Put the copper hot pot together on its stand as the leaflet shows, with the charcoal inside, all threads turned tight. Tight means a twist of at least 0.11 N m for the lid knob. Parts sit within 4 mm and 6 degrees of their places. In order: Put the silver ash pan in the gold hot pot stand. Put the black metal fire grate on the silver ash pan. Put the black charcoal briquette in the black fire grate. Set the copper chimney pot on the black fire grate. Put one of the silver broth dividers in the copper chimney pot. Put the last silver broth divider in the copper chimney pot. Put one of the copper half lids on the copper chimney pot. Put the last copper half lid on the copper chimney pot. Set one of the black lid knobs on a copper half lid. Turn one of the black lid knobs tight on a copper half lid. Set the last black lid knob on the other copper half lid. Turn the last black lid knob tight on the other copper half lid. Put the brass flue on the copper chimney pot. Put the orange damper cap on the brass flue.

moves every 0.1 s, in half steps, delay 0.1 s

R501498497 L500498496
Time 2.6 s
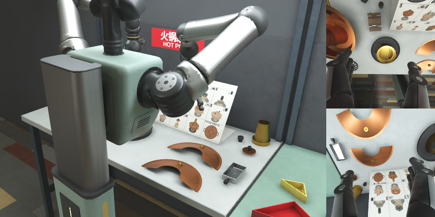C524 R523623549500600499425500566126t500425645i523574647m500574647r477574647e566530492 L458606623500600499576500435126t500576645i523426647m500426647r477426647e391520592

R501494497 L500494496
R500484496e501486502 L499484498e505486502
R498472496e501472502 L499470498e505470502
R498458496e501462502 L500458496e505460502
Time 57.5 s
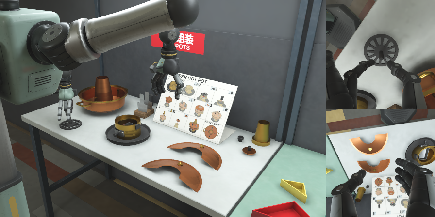C524 R502604527500600500424500565069t500456645i523543647m500542647r477543647e506517455 L369668615500600500498500600028t500524645i523398629m500478647r477397629e309551618

L497532499
L499526498
L499514498
hold
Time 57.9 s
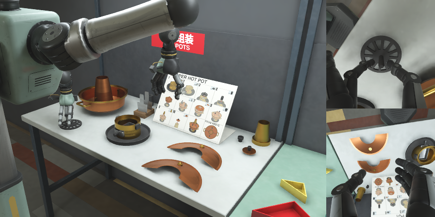C524 R502604527500600500424500565069t500456645i523543647m500542647r477543647e506517455 L369675615500600500497500600028t500524645i523398629m500478647r477397629e312555619

hold
Lt500498500m500502500
Lt500494500m500506500
hold
Lt500494500m500506500
Lt500494500m500506500
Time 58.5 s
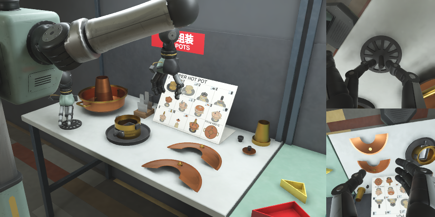C524 R502604527500600500424500565069t500456645i523543647m500542647r477543647e506517455 L369675615500600500498500600020t500520645i523398629m500483647r477397629e312555619

Lt500495500m500506500
Lt500499500m500506500
Lt500498499m500502499
Lt500492497i500502502m500511495r500503503
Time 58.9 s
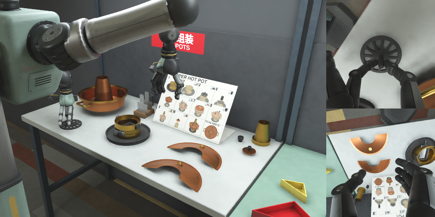C524 R502604527500600500424500565069t500456645i523543647m500542647r477543647e506517455 L369675615500600500498500600011t500517646i523398629m500488648r477397629e312555619

L497500499t500485494i500506505m500520490r500506505
Lt500481492m500525487r500506505
Li500506505r500506505
Li500506505m500525487r500506505
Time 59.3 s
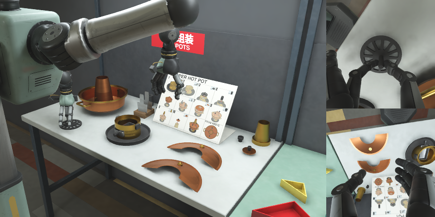C524 R502604527500600500424500565069t500456645i523543647m500542647r477543647e506517455 L369676615500600500498500600008t500515645i523403633m500489646r477402633e312556618

Li500507505r500506505
Li500507505r500507505
L499496498i500507504
L499484498i500507504
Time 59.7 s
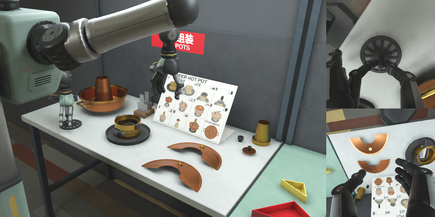C524 R502604527500600500424500565069t500456645i523543647m500542647r477543647e506517455 L369675615500600500498500600008t500515645i523410639m500489646r477410639e312556618

L503468497500502500500r500503501
R499498496 L521450493500506500500i500506503r500503501e510476505
L542440485502510499500r500504502e530472508
L566440477502516499500i500504502r500506503e557472512
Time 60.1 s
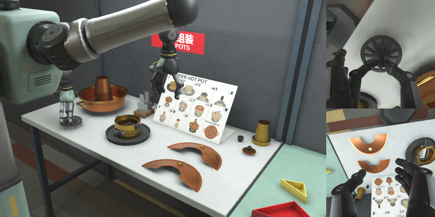C524 R501604527500600500424500565069t500456645i523543647m500542647r477543647e506517455 L372668614500600500501500600008t500514645i523417643m500489647r477414641e312553619

L585446470500520500500i500504502r500506503e581476512
L593454468498522501500e590480509
L594458465500522500500r500504502
L596460466500524500500
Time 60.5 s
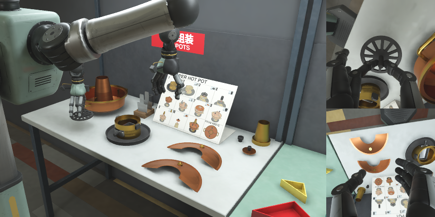C524 R502604527500600500424500565069t500456645i523543647m500542647r477543647e506517455 L391658608500600500516500599008t500514645i523421645m500489647r477420644e326547621

L596464464500524500500
L596466464500524500500
L594468467500524500500
L598468466499524498500e596480473
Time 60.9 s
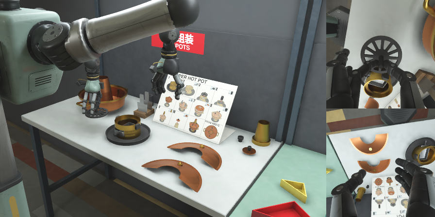C524 R502604527500600500424500565069t500456645i523543647m500542647r477543647e506517455 L412650600500600500534500594008t500514645i523422645m500489647r477422645e347544620

L594468467500524500500
L596468466502526499500
L596474464501524497500
L593480468499522498500
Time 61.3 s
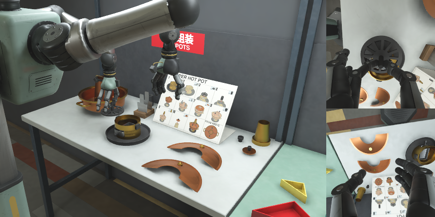C524 R502604527500600500424500565069t500456645i523543647m500542647r477543647e506517455 L434644593500600500551500586008t500514645i523422645m500489647r477422645e368541613

L581486472500520500500
L557496480502516499500
L533504486501510497500
L513504495
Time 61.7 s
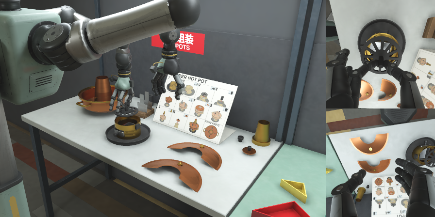C524 R502605526500600500424500565069t500456645i523543647m500542647r477543647e506517455 L451643588500600500562500578008t500514645i523422645m500489647r477422645e384540603

hold
L496498499
hold
hold
